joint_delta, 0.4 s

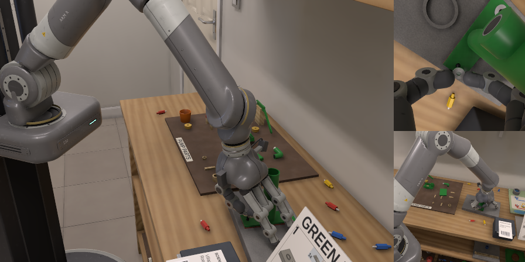R joints -7 37 -17 101 15 44 -12, 654 -30 61, 15 9 -98, 90 -43 10, 10, tips 0 -19 158, 30 101 173, 0 15 160, -30 101 174. Torso joints 740. Camera 818 -793 675, -31 83 -46, 94 35 0

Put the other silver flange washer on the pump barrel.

R499503503499504492500490t500504498i500500500m500495498r500500500
